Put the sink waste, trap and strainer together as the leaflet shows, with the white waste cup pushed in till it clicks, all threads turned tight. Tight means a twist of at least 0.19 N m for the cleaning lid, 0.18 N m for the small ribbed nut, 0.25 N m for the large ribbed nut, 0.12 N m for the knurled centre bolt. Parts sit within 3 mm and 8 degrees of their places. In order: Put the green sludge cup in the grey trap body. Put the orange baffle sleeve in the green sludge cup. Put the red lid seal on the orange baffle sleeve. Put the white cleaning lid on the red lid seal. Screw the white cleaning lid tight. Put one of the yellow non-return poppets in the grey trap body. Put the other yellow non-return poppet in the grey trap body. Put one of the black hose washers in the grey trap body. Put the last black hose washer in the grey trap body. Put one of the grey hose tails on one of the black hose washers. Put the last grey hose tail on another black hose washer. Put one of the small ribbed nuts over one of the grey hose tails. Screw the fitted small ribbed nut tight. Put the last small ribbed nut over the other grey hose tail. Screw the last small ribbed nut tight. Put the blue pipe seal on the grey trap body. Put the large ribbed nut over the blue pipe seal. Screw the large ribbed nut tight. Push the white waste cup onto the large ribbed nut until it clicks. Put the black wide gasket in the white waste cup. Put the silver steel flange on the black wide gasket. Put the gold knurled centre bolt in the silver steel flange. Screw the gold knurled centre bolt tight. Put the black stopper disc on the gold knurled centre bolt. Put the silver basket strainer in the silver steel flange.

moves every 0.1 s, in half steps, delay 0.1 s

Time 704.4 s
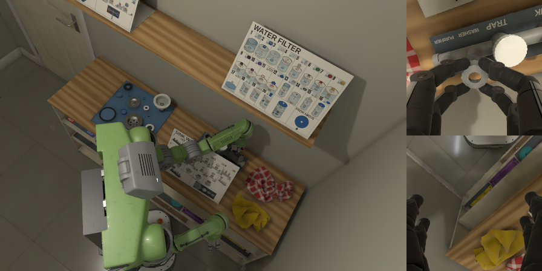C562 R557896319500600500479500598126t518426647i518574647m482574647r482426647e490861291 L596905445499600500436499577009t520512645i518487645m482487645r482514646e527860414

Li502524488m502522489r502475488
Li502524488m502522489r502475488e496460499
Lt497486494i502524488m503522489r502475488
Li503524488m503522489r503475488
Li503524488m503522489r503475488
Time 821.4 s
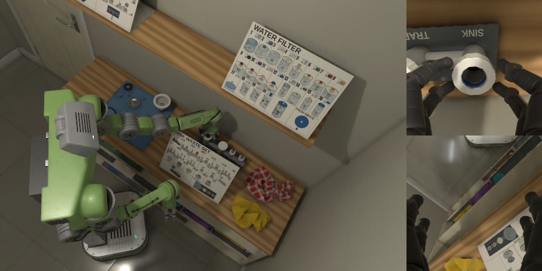C562 R503893353501600500479500598126t518426647i518574647m482574647r482426647e436859325 L558918470500600500410500544054t518535646i518465646m482465646r482535646e485852445

L496498499501390498500
L496496499500390500500
L496498499500392500500
L499498498500398500500
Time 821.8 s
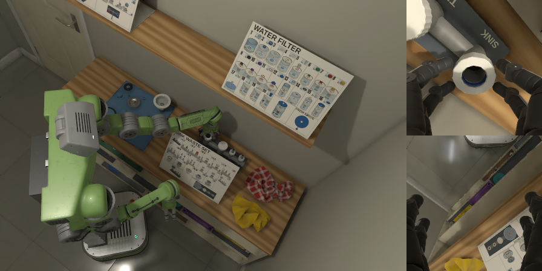C562 R503893353501600500479500598126t518426647i518574647m482574647r482426647e436859325 L558919470499600500406500465054t518535646i518465646m482465646r482535646e485852445

L499498498501436498500
L498498499501476498500
hold
hold
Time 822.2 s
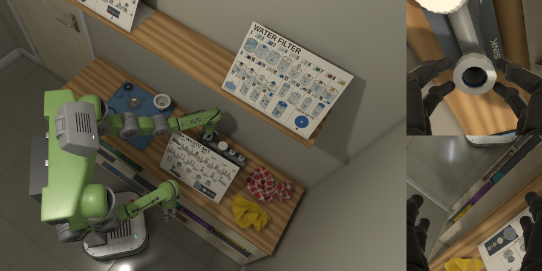C562 R503893353501600500479500598126t518426647i518574647m482574647r482426647e436859325 L558919470500600500420500440054t518535646i518465646m482465646r482535646e485853445

L496498499500504500500t500498500i500502500m500503500r500498500
L497498497500508500500t500496500i500505500m500505500r500495500
L497498497500520500500
L498496499500534500500t500496500i500505500m500505500r500495500
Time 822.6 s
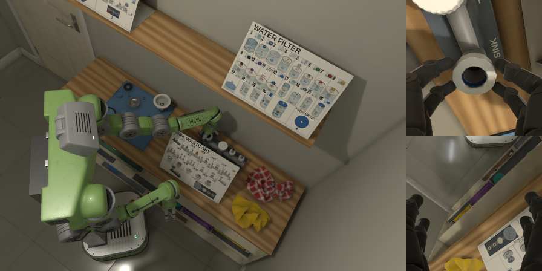C562 R503893353501600500479500598126t518426647i518574647m482574647r482426647e436859325 L558919470500600500416500446048t518532646i518468646m482469647r482532646e485853445

L498496499500558500500t500496500i500505500m500504500r500495500
L498498499500582500500t500500501i500501500m500501500r500499500
L496498499500596500500t500493499i500510498m500510498r500489498
L496498499500604500500t500486496i500519494m500520494r500479494
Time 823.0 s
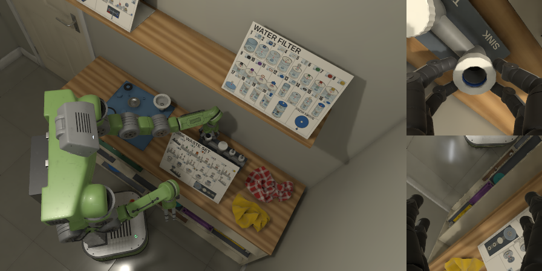C562 R503893353501600500479500598126t518426647i518574647m482574647r482426647e436859325 L558919470500600500400500497045t518531647i518470646m482471647r482530647e485852445

L496498499500608500500t500481494i500527491m500527491r500473491
L498498499500608500500
L498498499500608500500m500526491
L496496499500606500500
